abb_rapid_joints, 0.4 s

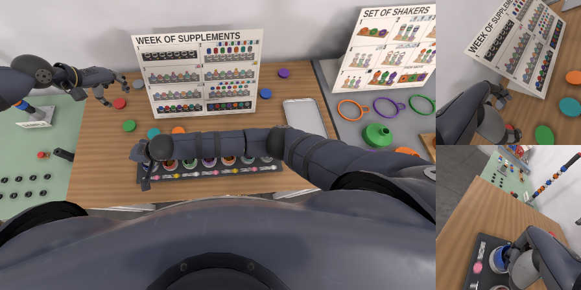R joints 37 -2 -87 90 23 -59 23, 307 223 36, 0 0 -100, 35 94 0, 0, tips 21 44 80, 18 46 124, 6 44 74, -10 40 66, -22 39 60. L joints 64 70 -83 102 84 -38 -10, 520 301 152, 0 0 -100, -77 64 0, 58, tips 15 -10 124, 24 -83 126, 6 -83 125, -10 -40 66, -21 -39 60. Torso joints 809. Base. Head -6 69. Camera 106 -5 674, 36 -4 -93, -10 -100 0
T_ROB_R: MoveAbsJ [37.0,-2.4,-87.3,90.0,23.1,-58.7,23.0], vmax, fine, tool0;
T_ROB_R: g_MoveTo 0.0;
T_ROB_R: Set_thumb [21.1,44.1,80.2];
T_ROB_R: Set_index [17.5,45.7,123.8];
T_ROB_R: Set_middle [6.2,43.8,74.2];
T_ROB_R: Set_ring [-9.9,40.4,66.2];
T_ROB_R: Set_little [-22.5,38.7,59.8];
T_ROB_L: MoveAbsJ [64.2,69.7,-83.4,102.0,83.9,-38.1,-10.3], vmax, fine, tool0;
T_ROB_L: g_MoveTo 58.0;
T_ROB_L: Set_thumb [14.8,-10.1,124.5];
T_ROB_L: Set_index [23.8,-83.3,125.6];
T_ROB_L: Set_middle [6.1,-83.0,125.4];
T_ROB_L: Set_ring [-10.2,-40.2,65.9];
T_ROB_L: Set_little [-21.5,-39.5,59.7];
Set_torso [809.3];
Set_base [0.0,0.0,0.0];
Set_head [-5.6,68.8];

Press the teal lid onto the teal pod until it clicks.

T_ROB_R: MoveAbsJ [41.4,-3.1,-86.9,93.8,26.4,-63.2,25.4], vmax, fine, tool0;
T_ROB_R: Set_thumb [21.1,44.5,80.2];
T_ROB_R: Set_index [16.9,48.5,125.0];
T_ROB_R: Set_middle [6.2,43.8,74.1];
T_ROB_R: Set_ring [-10.0,39.7,66.1];
T_ROB_R: Set_little [-22.2,38.7,60.2];
T_ROB_L: MoveAbsJ [64.1,69.6,-83.4,101.9,84.0,-38.0,-10.5], vmax, fine, tool0;
T_ROB_L: Set_thumb [15.0,-9.7,124.4];
T_ROB_L: Set_index [23.8,-83.5,125.6];
T_ROB_L: Set_middle [6.0,-83.2,125.4];
T_ROB_L: Set_ring [-10.3,-40.1,65.8];
T_ROB_L: Set_little [-20.9,-39.5,59.0];
Set_base [0.0,-0.1,0.0];
Set_head [-5.6,68.7];
